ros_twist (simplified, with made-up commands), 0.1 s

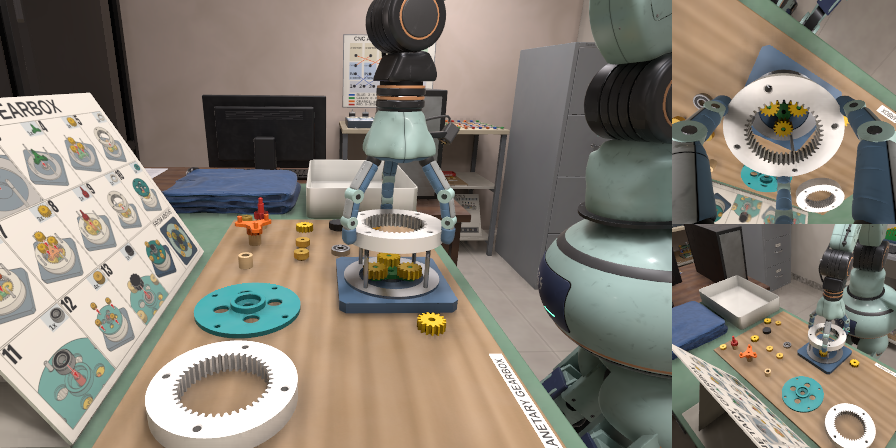R 314 156 104, 0 0 -100, -22 97 0, 126, tips 0 -71 148, 61 35 149, -62 35 148. Base. Camera 286 726 288, 18 -93 -31, -98 -19 1

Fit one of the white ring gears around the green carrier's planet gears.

twist: {linear: {x: 0.001, y: 0.002, z: -0.024}, angular: {x: 0.00, y: 0.00, z: 0.00}}
gripper: {position: 0.111}
thumb: {thumb_x: 0.000, thumb_y: 0.000, thumb_z: 0.000}
index: {index_x: 0.000, index_y: 0.000, index_z: 0.000}
middle: {middle_x: 0.000, middle_y: 0.000, middle_z: 0.000}
cmd_vel: {linear: {x: 0.000, y: 0.000}, angular: {z: 0.00}}
